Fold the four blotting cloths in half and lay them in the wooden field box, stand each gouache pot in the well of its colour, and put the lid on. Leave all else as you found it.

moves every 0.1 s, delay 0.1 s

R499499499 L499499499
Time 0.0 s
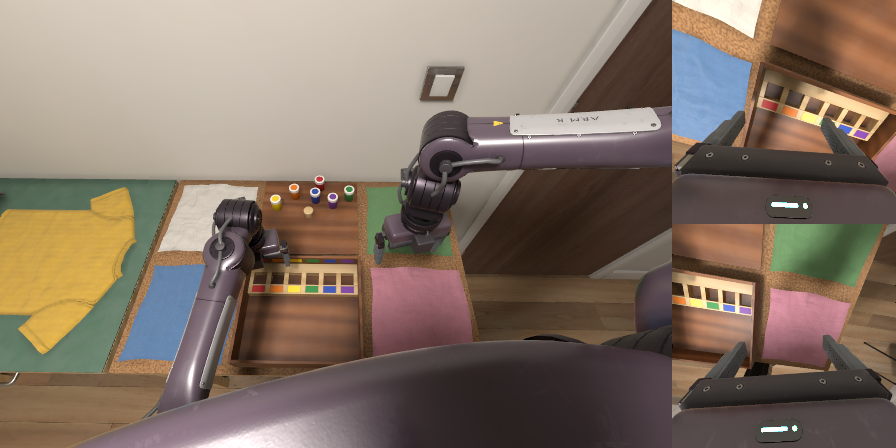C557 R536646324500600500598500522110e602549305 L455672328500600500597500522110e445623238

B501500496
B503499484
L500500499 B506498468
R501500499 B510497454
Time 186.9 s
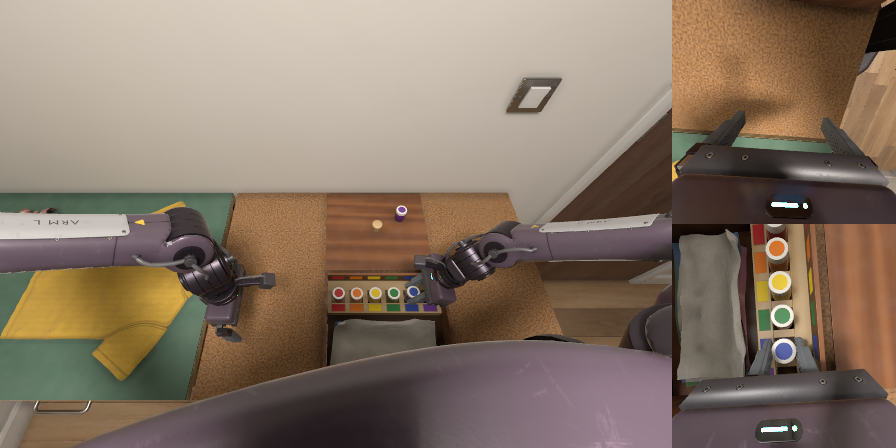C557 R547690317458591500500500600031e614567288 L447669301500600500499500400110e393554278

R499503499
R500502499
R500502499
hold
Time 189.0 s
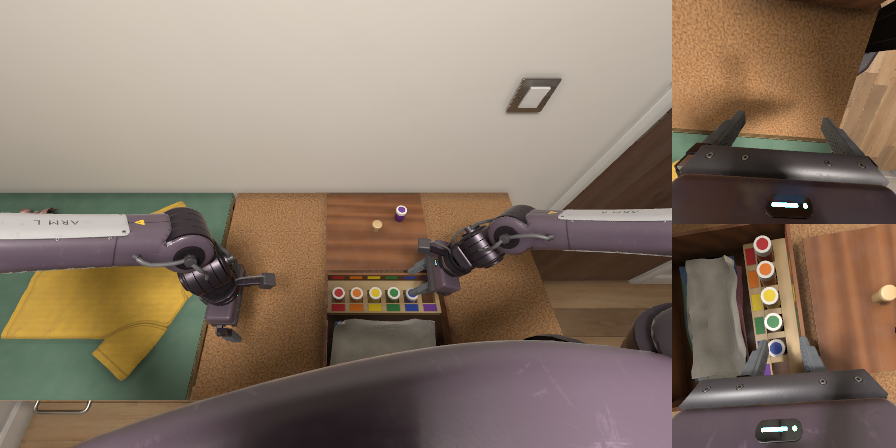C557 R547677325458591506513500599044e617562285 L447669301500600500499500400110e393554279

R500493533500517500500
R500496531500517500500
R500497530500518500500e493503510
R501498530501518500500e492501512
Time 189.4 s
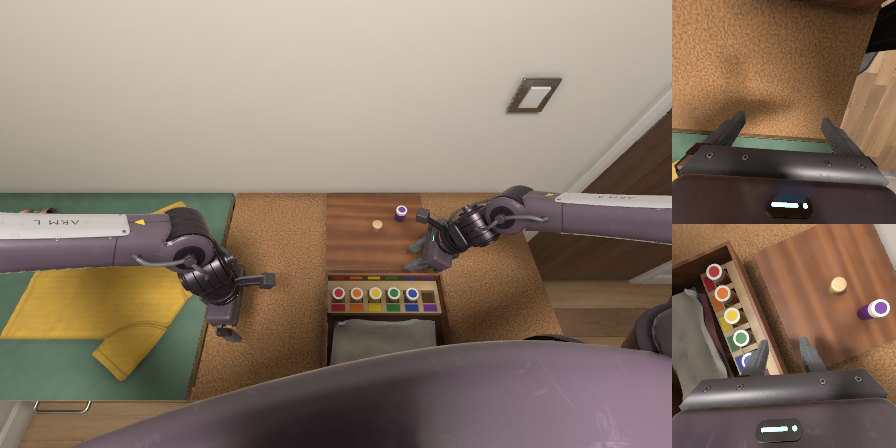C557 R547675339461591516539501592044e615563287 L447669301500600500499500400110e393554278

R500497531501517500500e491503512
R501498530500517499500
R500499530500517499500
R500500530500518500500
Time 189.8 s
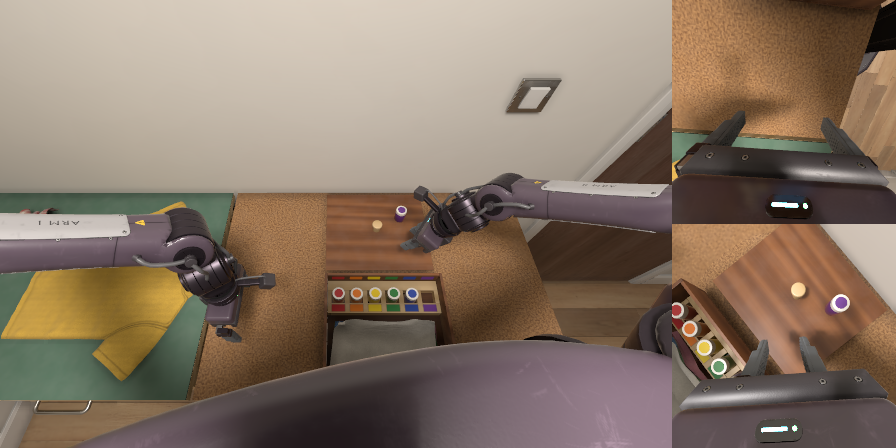C557 R548675353467591526561500579044e612565292 L447669301500600500499500400110e393554278

R501501530500518500500
R501501529501517500500
R501501529501517500500
R501503530500518500500
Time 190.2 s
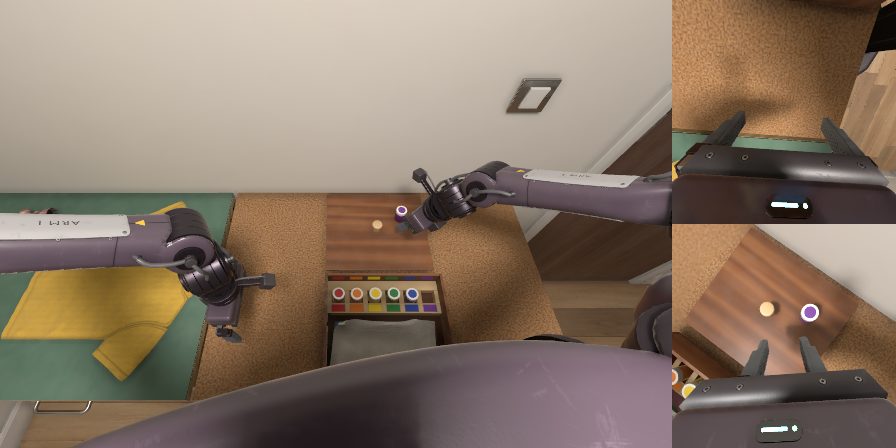C557 R549676367475591534580500560044e607568297 L447669301500600500499500400110e393554278

R501505530500517500500e478509519
R500509530500516499500
R500512528500514499500
R500513518500510500500
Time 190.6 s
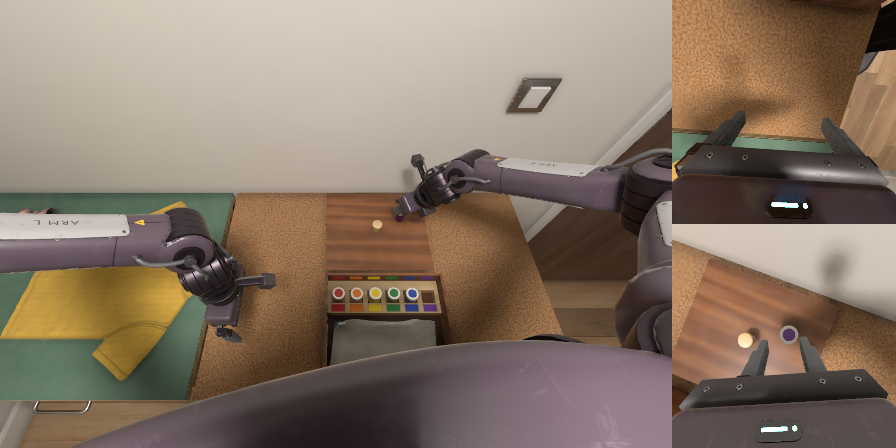C557 R549680381484591539592500538044e597573304 L448669301500600500499500400110e393554278

R500510509501505500500
R500505502
hold
hold
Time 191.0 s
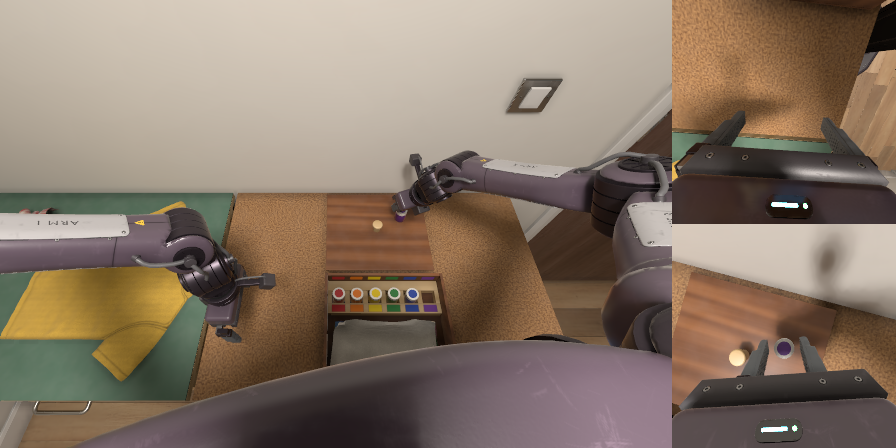C557 R549683383486591540594500534044e594575305 L448669301500600500499500400110e393554278

hold
R499501499
R499504499
R499508499
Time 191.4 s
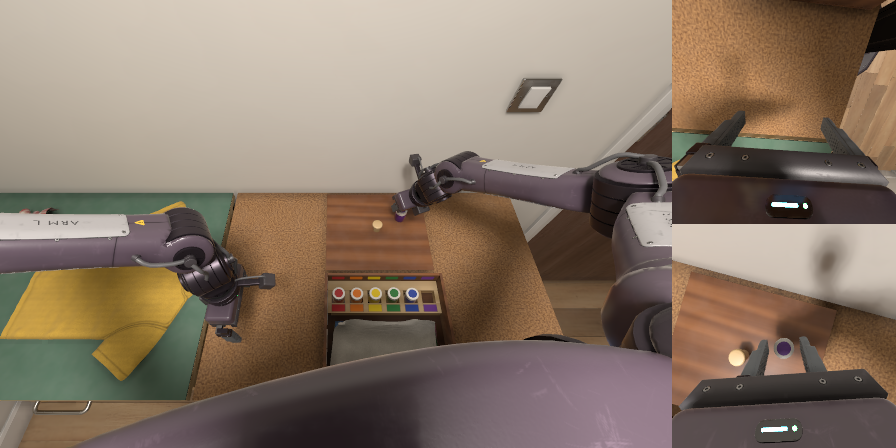C557 R549684383486591540594500534044e594576305 L448669301500600500499500400110e393554278

R499511498
R500512498
R500511499
R499509499
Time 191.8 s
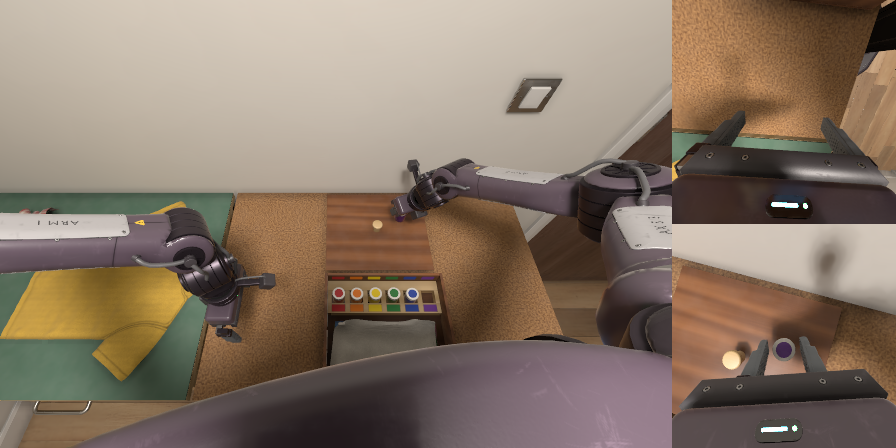C557 R549690383486591540594500534044e591579305 L448669301500600500499500400110e393554278

R500505499
R499501499
hold
hold
hold
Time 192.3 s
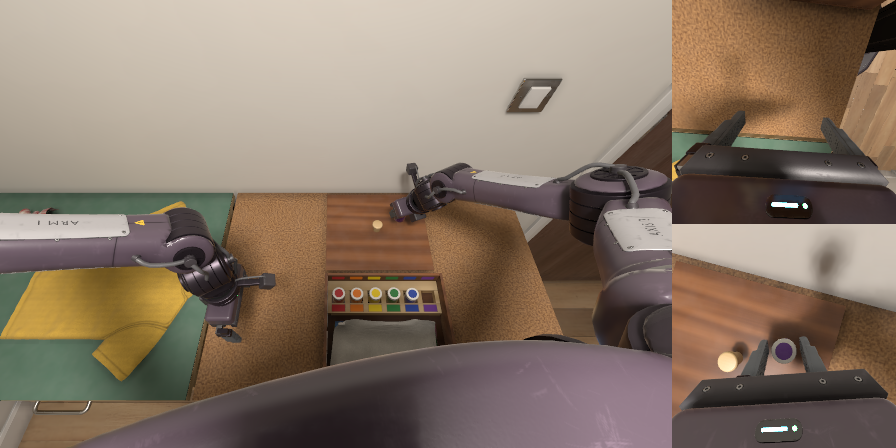C557 R549692383486591540594500534044e590580305 L448669301500600500499500400110e393554278

R500499499500500500497
hold
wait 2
R499498498500500500497
hold
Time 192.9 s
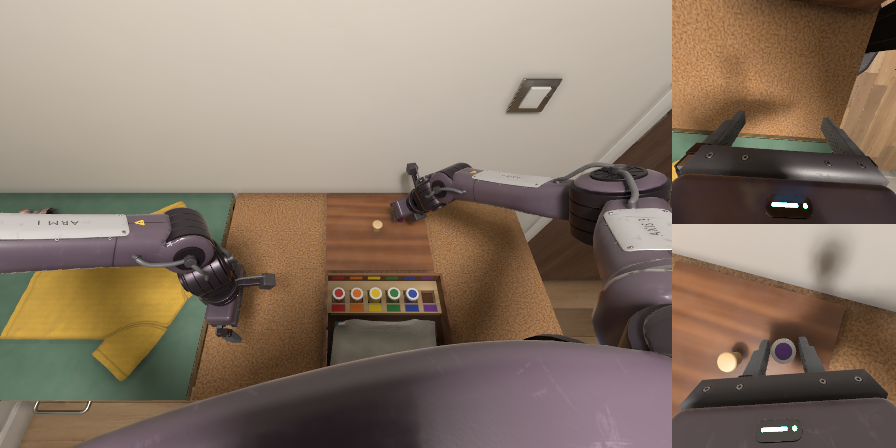C557 R549692383486591540594500534038e590580305 L448669301500600500499500400110e393554278

R500499499500500500497
hold
R500499499500500500497
hold
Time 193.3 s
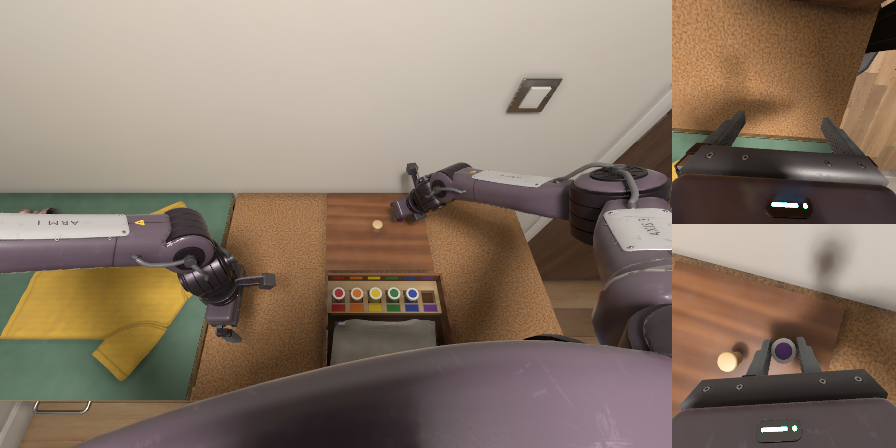C557 R549692383486591539594500534032e590580305 L448669301500600500499500400110e393554278

R499498499500500500497
hold
R499499499500500500497
hold
hold
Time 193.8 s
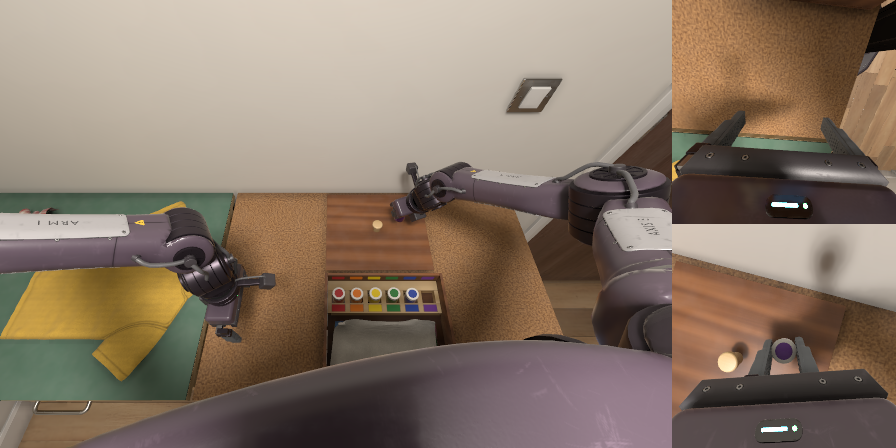C557 R549692383486591539594500534031e590580306 L448669301500600500499500400110e393554278

R500498498
hold
hold
hold
R500493499
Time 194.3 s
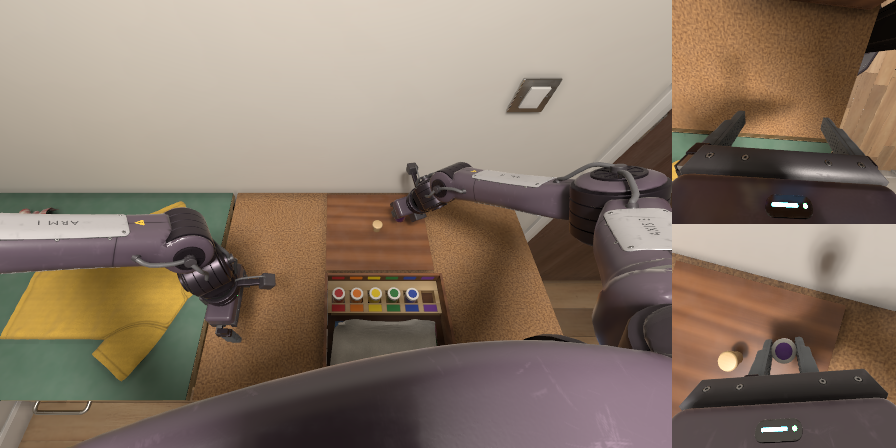C557 R549691383486591539594500534031e590580305 L448669301500600500499500400110e393554278

R500486499501500500500
R500474497
R500464493e516480498
R501464484500495500500
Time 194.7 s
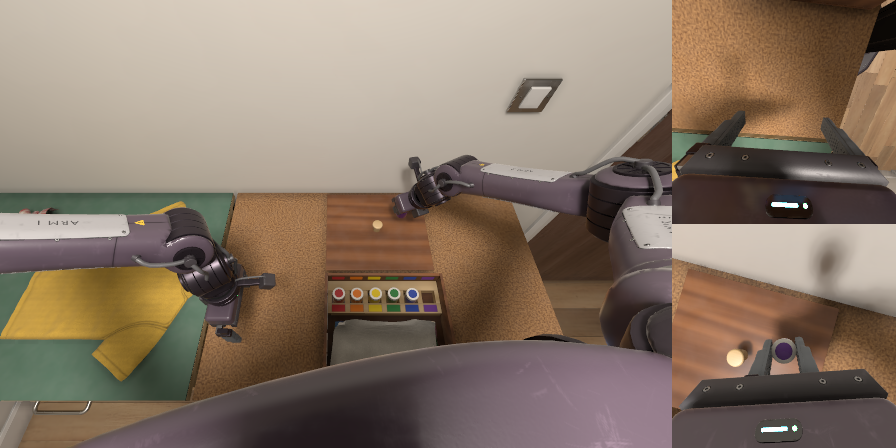C557 R549683383485590540594500534031e594577304 L448669301500600500499500400110e393554278

R502472473500489500500
R504484467500485500500
R504491467500483500500
R505496468500482500500
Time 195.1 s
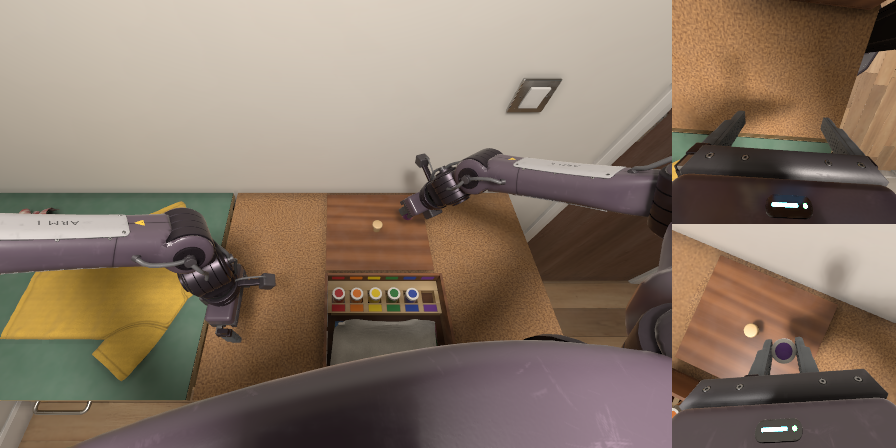C557 R551673370478590536585500553031e607567297 L447669301500600500499500400110e393554278

R504498469500482500500
R504498470500482500500
R504498470500482500500
R505499469500483500500
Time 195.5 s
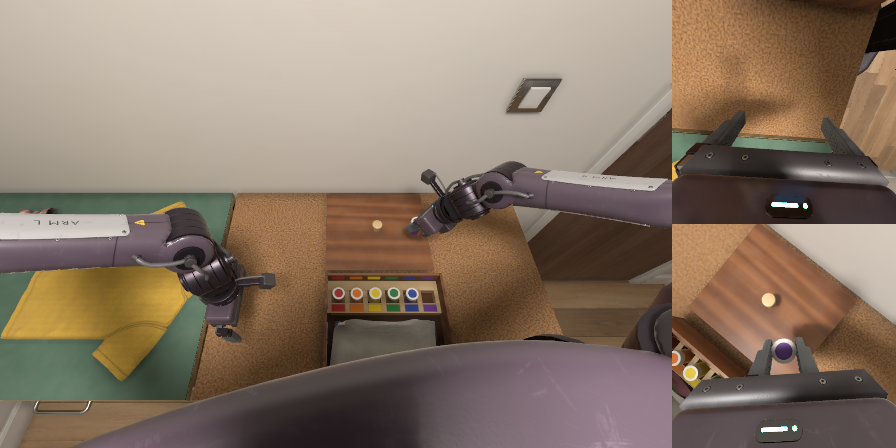C557 R553673357469591529567499574031e613564290 L447669301500600500499500400110e393554278

R504499468500483500500
R504499468500483500500
R505500467500482500500
R505501467500482500500
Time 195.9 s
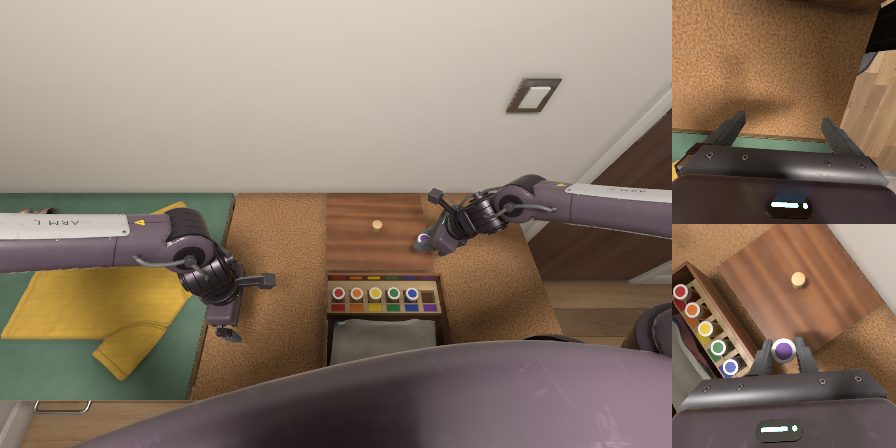C557 R555673343462590520545499589031e618561284 L447669301500600500499500400110e393554278

R504501467500483500500
R504501466500483500500
R505502466500482500500
R505504466500482500500
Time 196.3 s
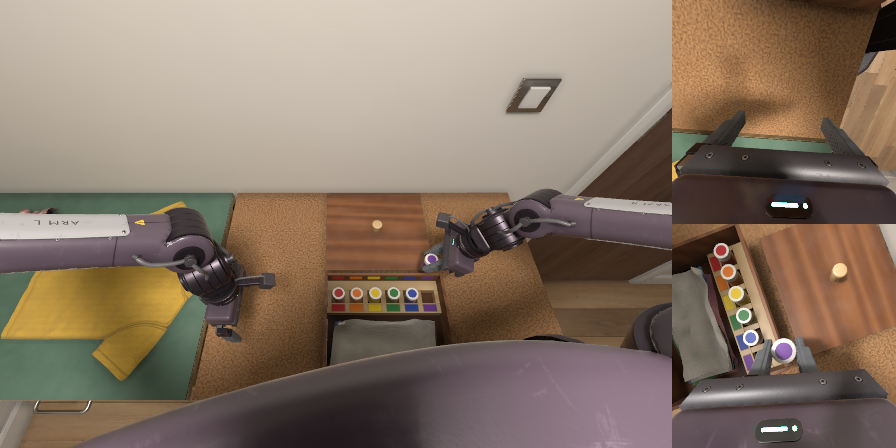C557 R557674328458590509520499598031e621559279 L447669301500600500499500400110e393554278

R504508468500484500500
R502519475499488500500e496504508
R501529485499493500500
R500525494500497500500
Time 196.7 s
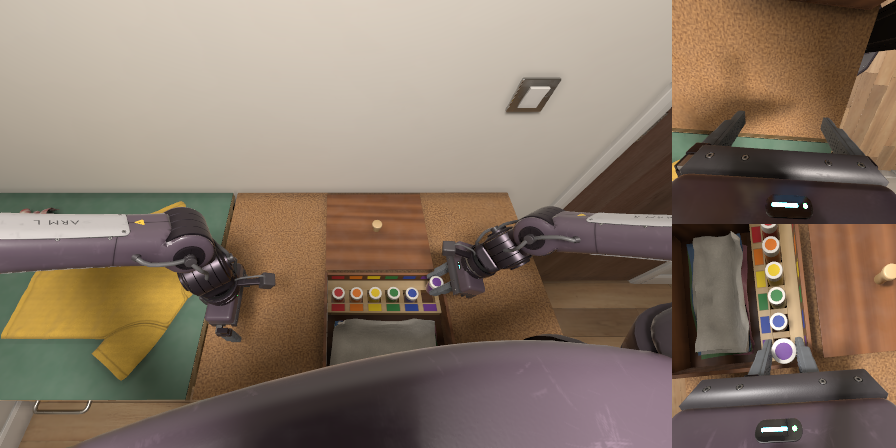C557 R558682319457590501501500600031e620560281 L447668301500600500499500400110e392554279

R500516496500499500500
R500507499
hold
hold
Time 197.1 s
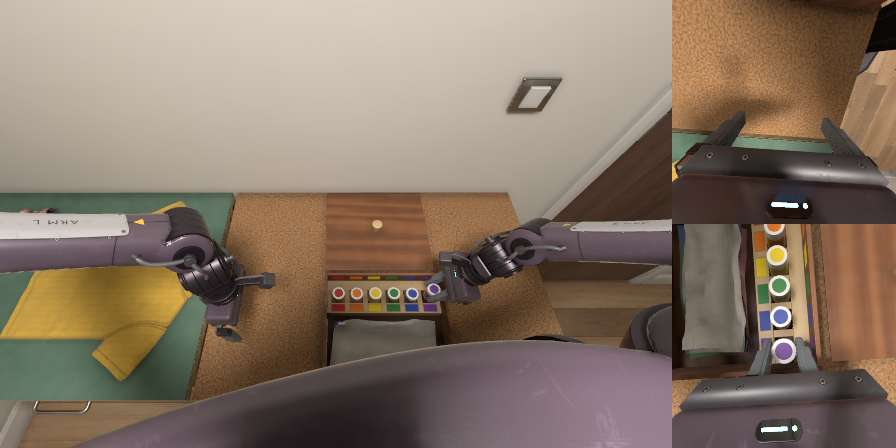C557 R559686318457590500500500600031e618563282 L447668301500600500499500400110e392554278

hold
hold
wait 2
R499499500
hold
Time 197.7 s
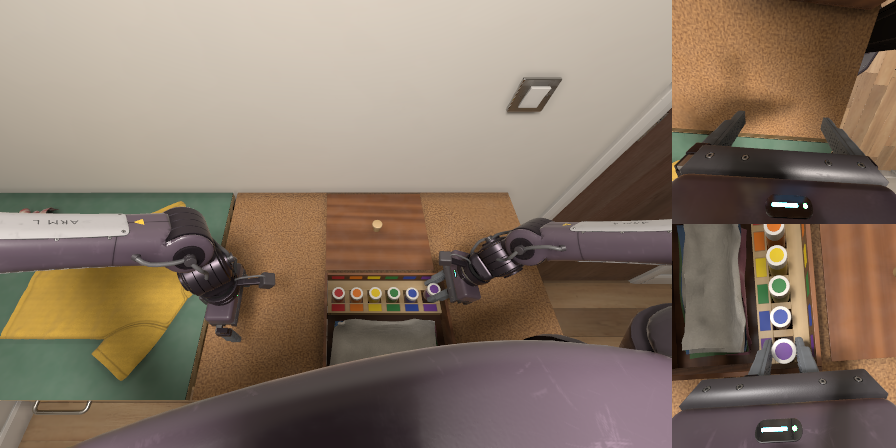C557 R559686318457590500500500600031e618563282 L447668301500600500499500400110e392554278

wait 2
R499499498
hold
R499501498
R499502498
R499502498
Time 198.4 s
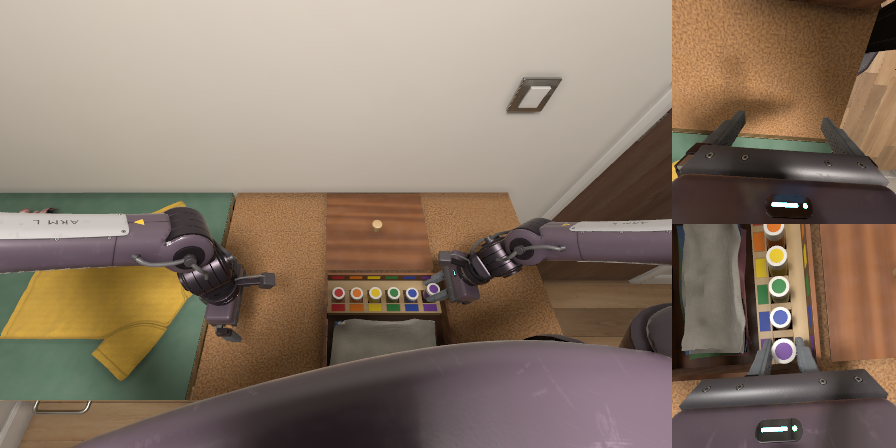C557 R558687318457590500500500600031e618563283 L447668301500600500499500400110e392554278

R499502499
R500502499
R500501499
hold
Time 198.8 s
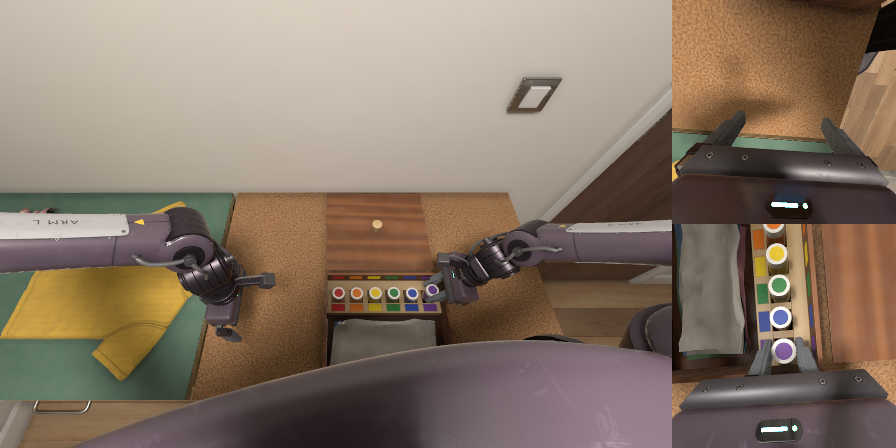C557 R558688318457590500500500600031e618564283 L447668301500600500499500400110e393554278

hold
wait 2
R499501499
R499502499
R499503499
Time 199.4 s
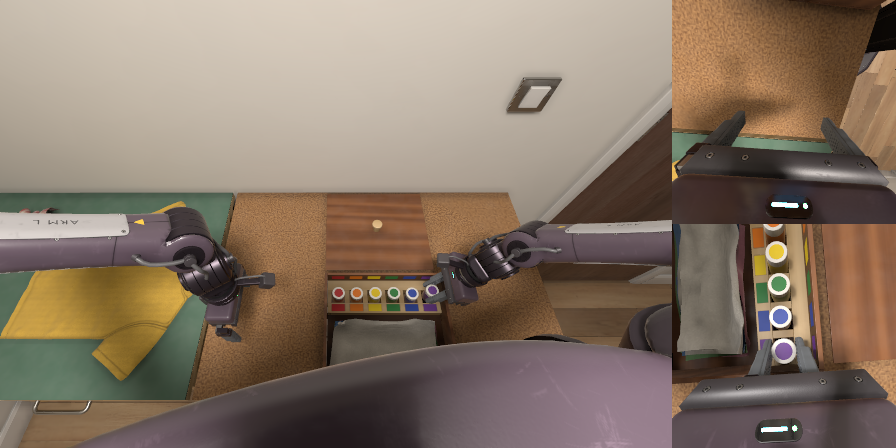C557 R558689318457590500500500600031e617564284 L447668301500600500499500400110e392554278

R500504499
R500505499
R500505499
R499503498
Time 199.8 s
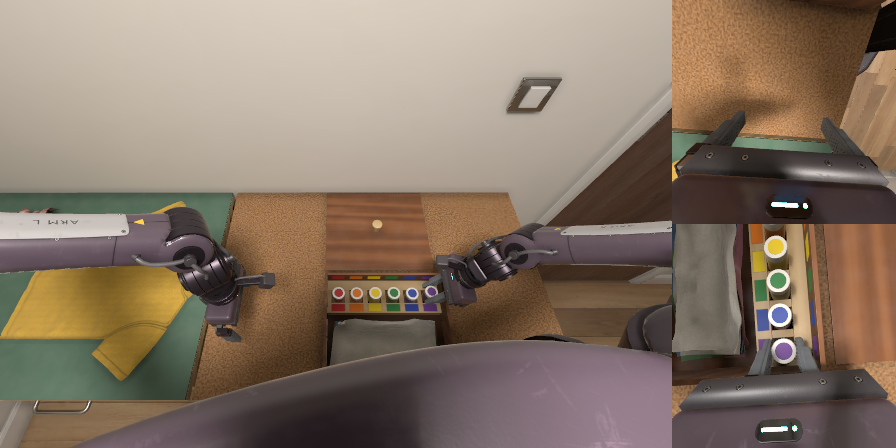C557 R558691318457590500500500600031e616566285 L447668301500600500499500400110e392554278

R499502498
hold
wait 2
R499499500500500500513
hold
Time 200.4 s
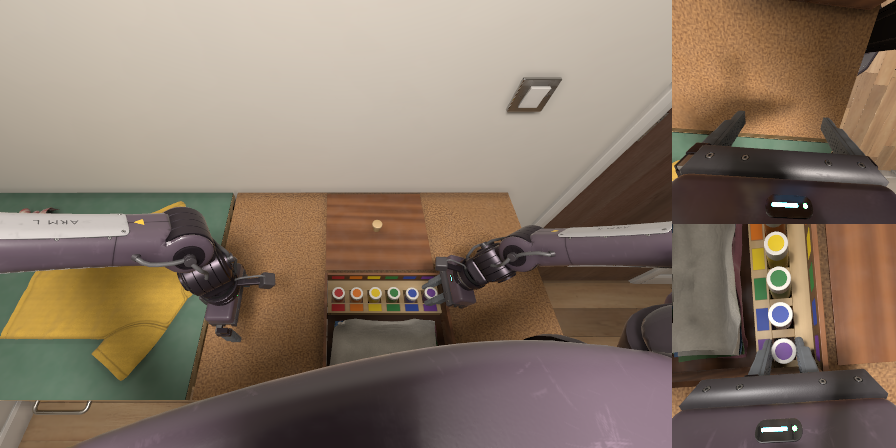C557 R558692317457590500500500600031e616566285 L447668301500600500499500400110e392554278

hold
hold
hold
hold
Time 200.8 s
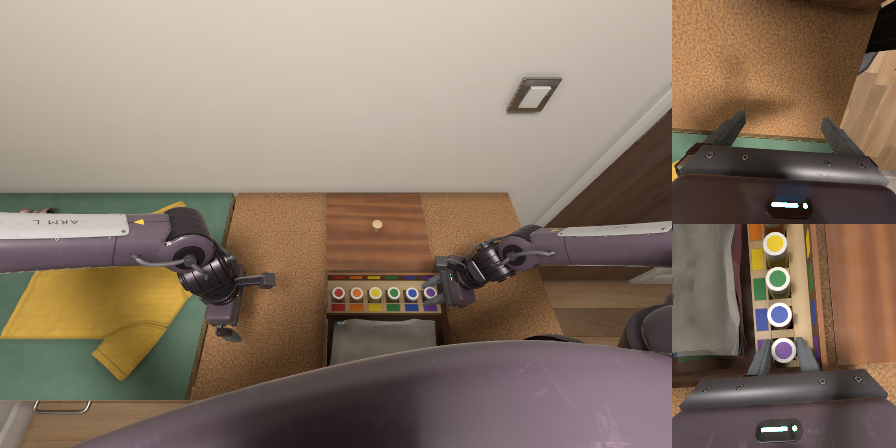C557 R558692318457590500500500600044e616566285 L447668301500600500499500400110e392554278

hold
hold
hold
R500499498
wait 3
R499494499
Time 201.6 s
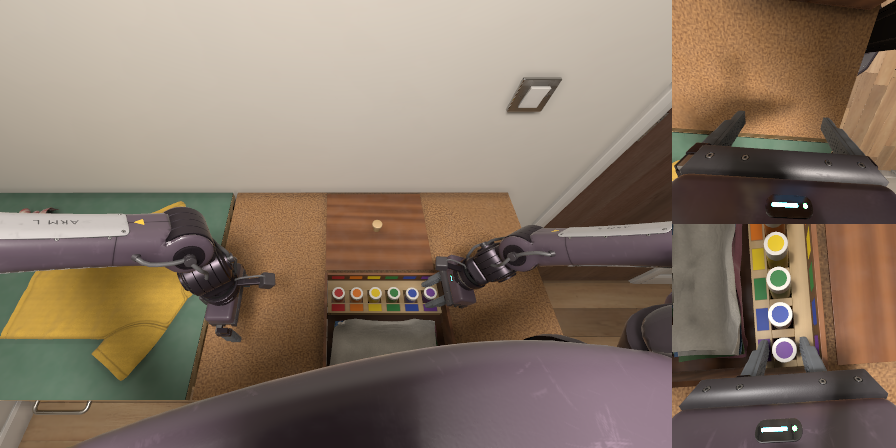C557 R558692318457590500500500600044e616566285 L447668301500600500499500400110e392554278

R499486499
R499475501501500499500
R499467504501500497500
R494469515500499495500
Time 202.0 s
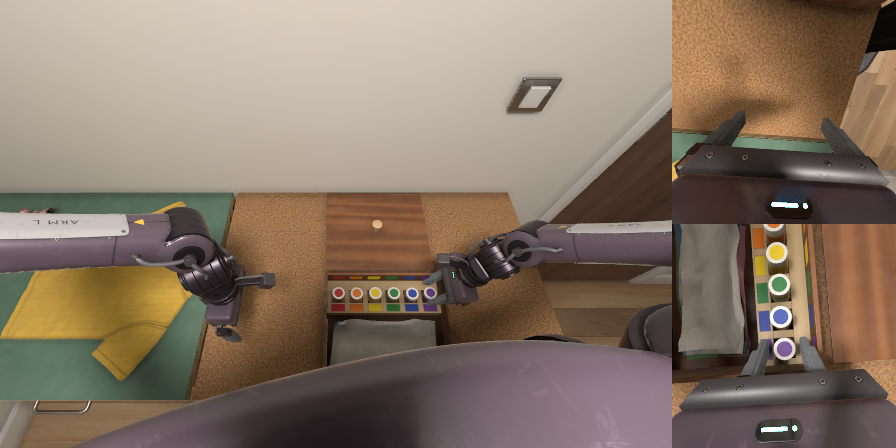C557 R558684318458591501501499600044e619561281 L447668301500600500499500400110e392554278

R489478527500499493500
R483489533500500492500e483503528
R480496535500500492500
R478498535500500491500
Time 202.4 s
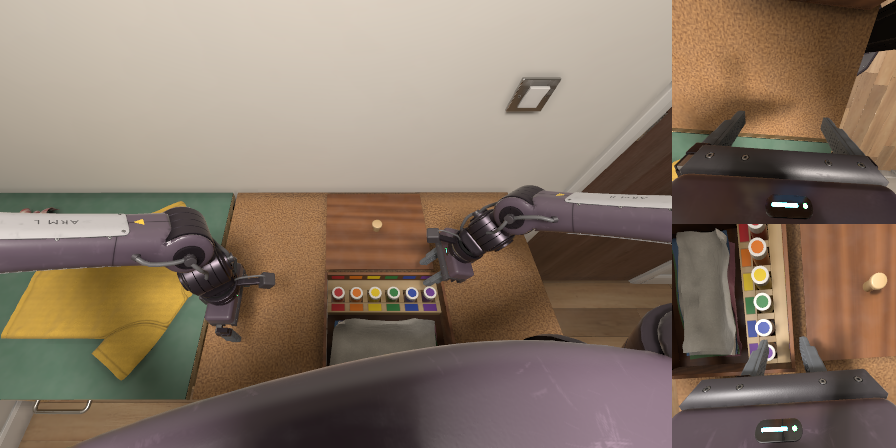C557 R553677330468595501500499600044e613562291 L447669301500600500499500400110e392554279

R477499533500500491500
R478499533500500492500
R479500533500500491500
R480501535500500491500
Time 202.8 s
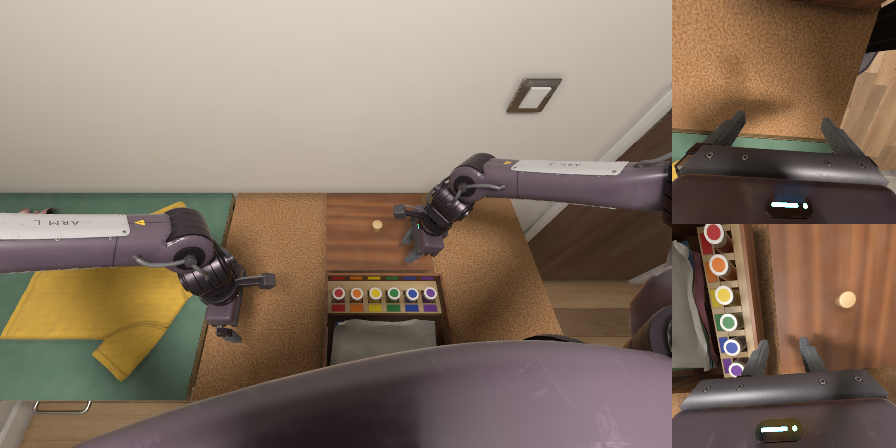C557 R544677346480598500500500600044e599566305 L447669301500600500499500400110e393554278

R480503535500500491500e452505530
R481506535501500491500e448506527
R481508535501500492500e444510522
R485514529500500493500e444514515
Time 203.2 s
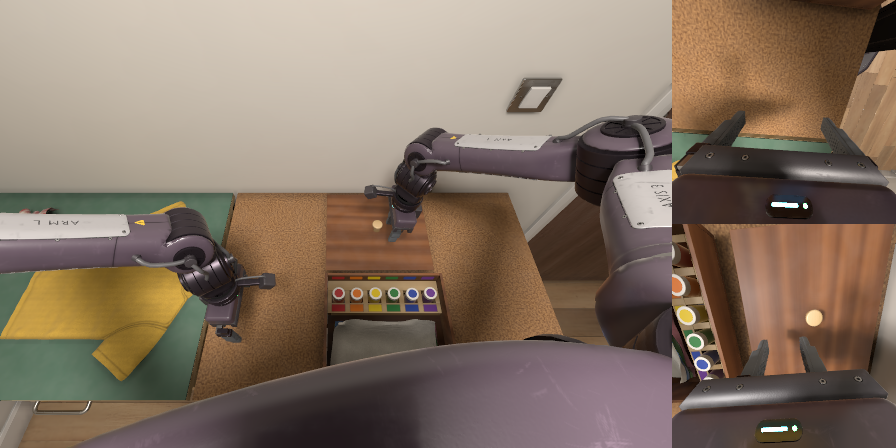C557 R536679362493600500500500600044e578569316 L448669301500600500499500400110e393554278

R488519523500500495500
R493518515501500497500
R498512507
R501506501501500499500
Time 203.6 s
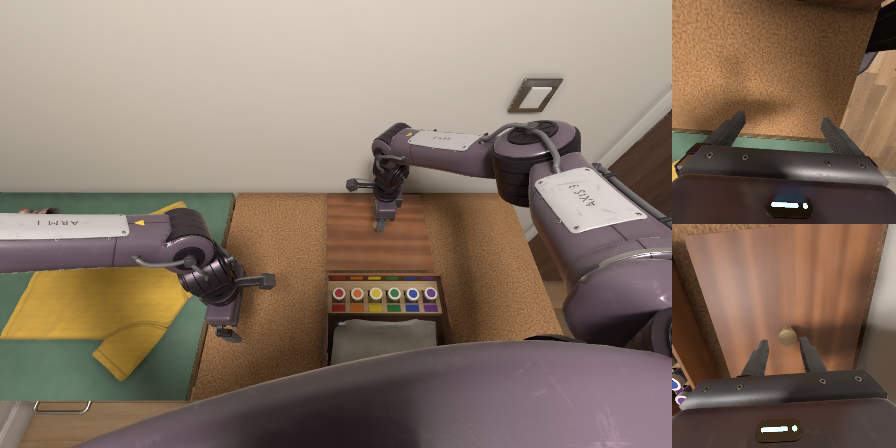C557 R531687371500600500500500600044e563575318 L448669301500600500499500400110e393554278

hold
hold
hold
hold
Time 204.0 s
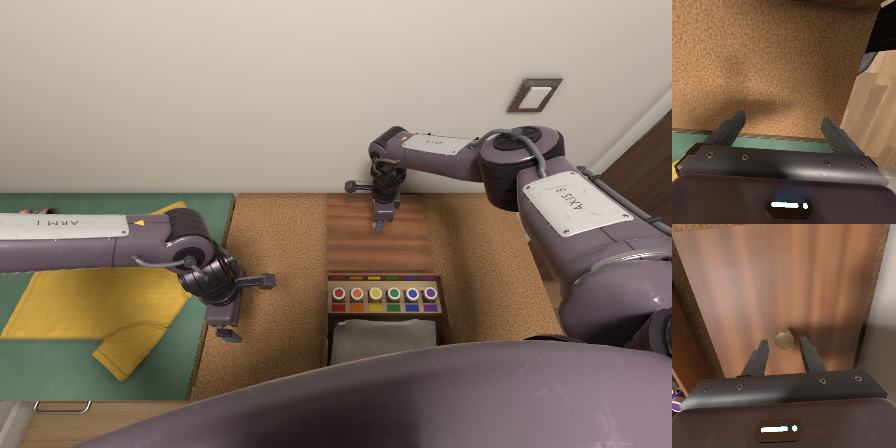C557 R531688372500600500500500600044e562575318 L448669301500600500499500400110e393554278

hold
R501499498
R502499498
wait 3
R500501498
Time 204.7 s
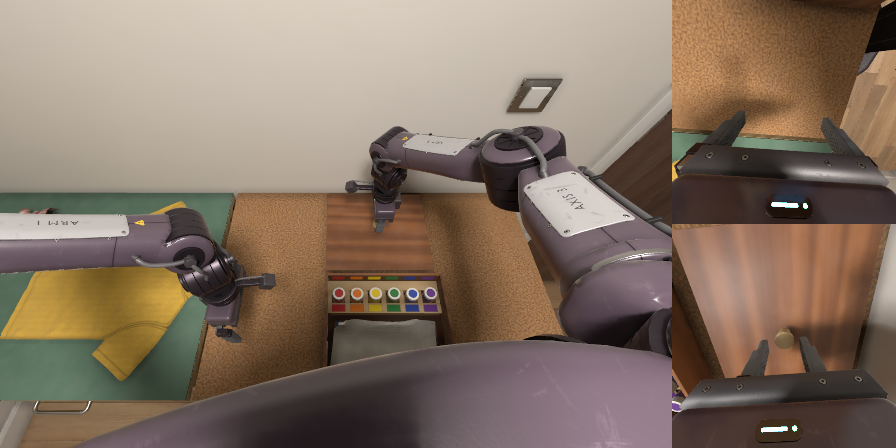C557 R531688372500600500500500600044e562575318 L448669301500600500499500400110e393554278

R500503498
R500508498
R500512499500501500500
R500514498
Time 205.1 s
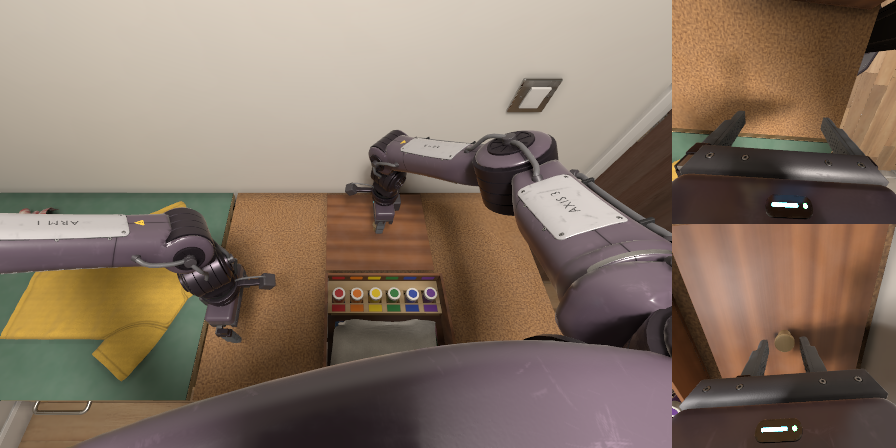C557 R531692372500600500500500600044e559578317 L448669301500600500499500400110e393554278

R501513498
R501509498
R500505498500500501500
hold
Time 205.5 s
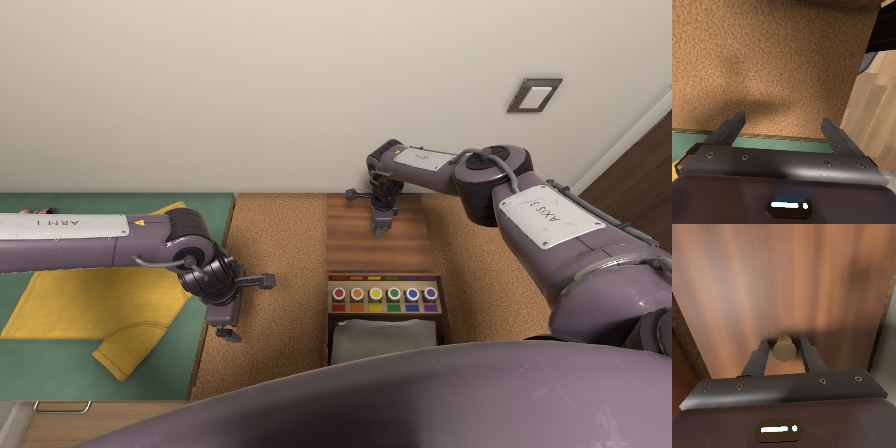C557 R532696372500600500500500600044e555581316 L448669301500600500499500400110e393554278

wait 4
R501499497
hold
hold
R500498497
hold
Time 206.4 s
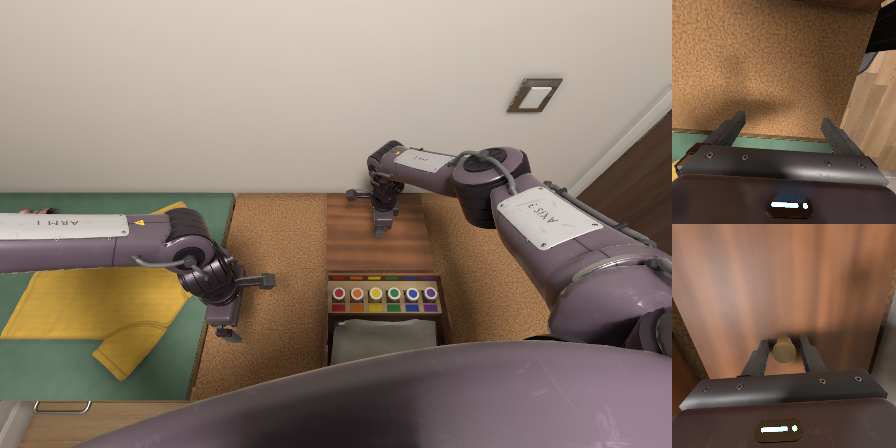C557 R532697372500600500500500600044e554582315 L448669301500600500499500400110e393554278

hold
R501498498500500500460
R501498498500500500460
R500499497500500500460
R500499497
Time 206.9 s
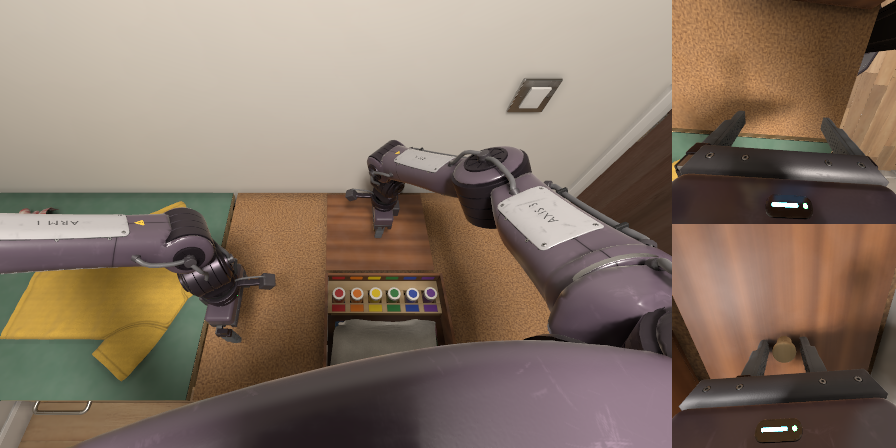C557 R532697372500600500500500600032e555582315 L448669301500600500499500400110e393554278

R500498497500500500468
hold
hold
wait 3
R501494498
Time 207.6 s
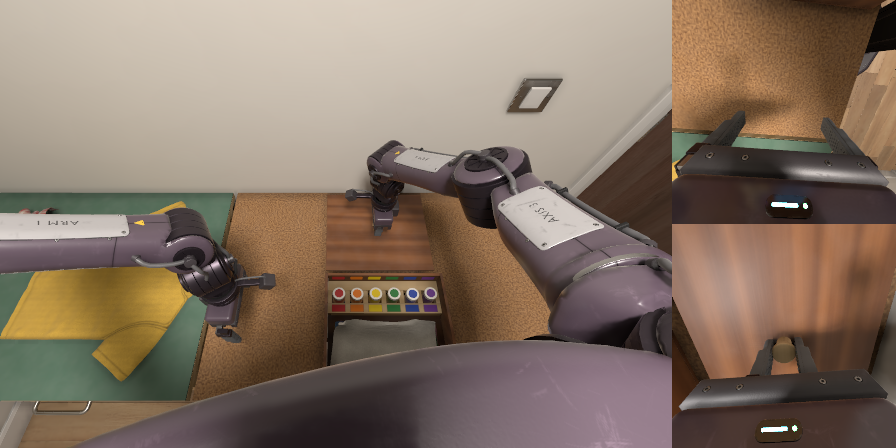C557 R531697371500600500500500600029e555582315 L448669301500600500499500400110e393554278

R501488498
R501478498
R501471497501500500500
R501466495
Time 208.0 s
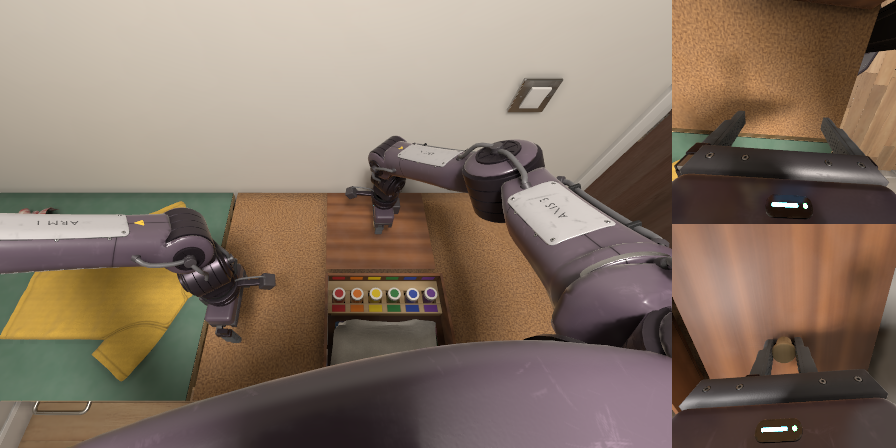C557 R532691371500600500500500600029e562576317 L448669301500600500499500400110e393554277

R500466493
R500470488e517481503
R500475481
R500483474
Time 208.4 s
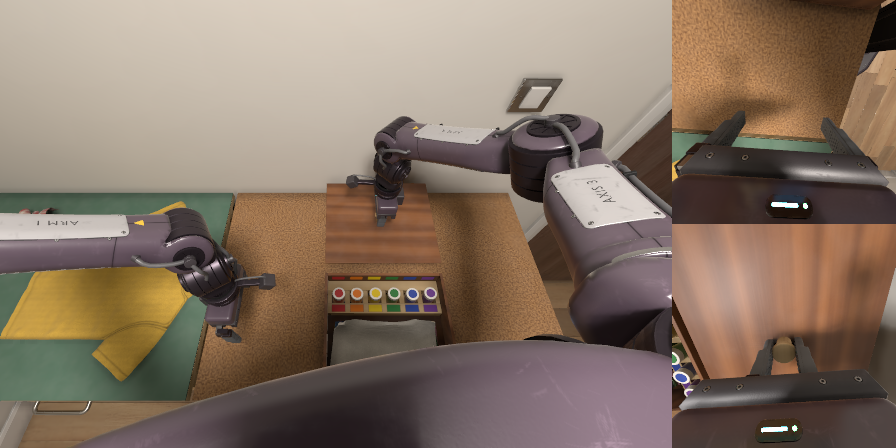C557 R532678367500600501500499600029e573568318 L448669301500600500499500400110e393554278

R500490469
R500495467
R500497467
R500497467
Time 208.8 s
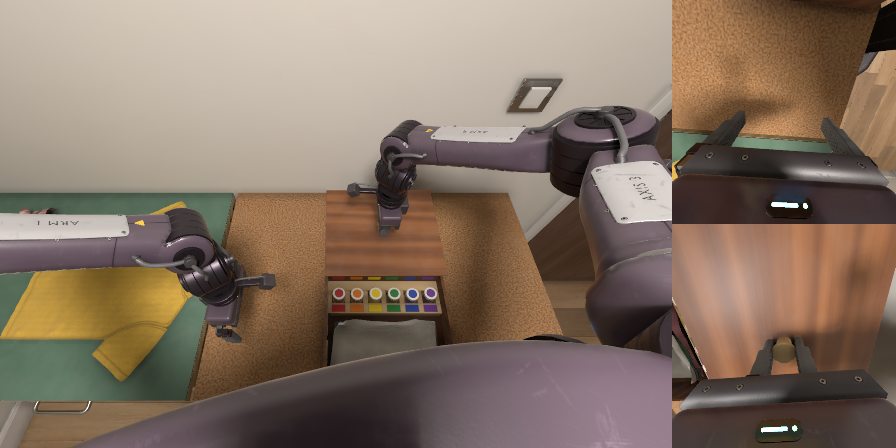C557 R531675355500600501501499600029e583566315 L448669301500600500499500400110e393554278

R500497467
R500497467
R500498467e508499496
R500498468e506499497
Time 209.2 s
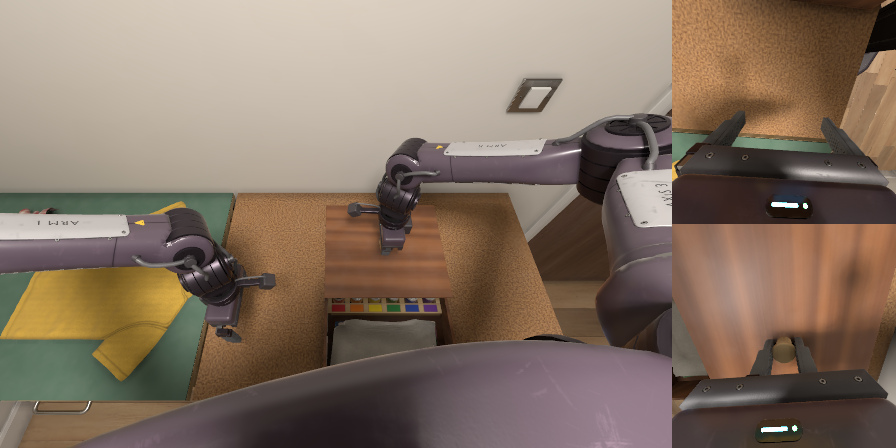C557 R531674340500600501500499600029e589566311 L448669301500600500499500400110e393554278

R500498468e506501496
R500499467
R500499467
R500499467
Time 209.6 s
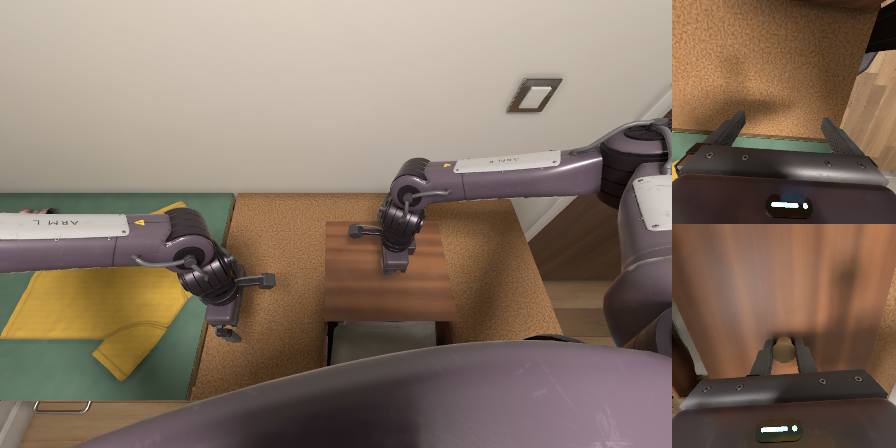C557 R531674329500600501500499600029e593566309 L448669301500600500499500400110e393554278

R500499467
R500500467
R500501467
R499501468e499503499
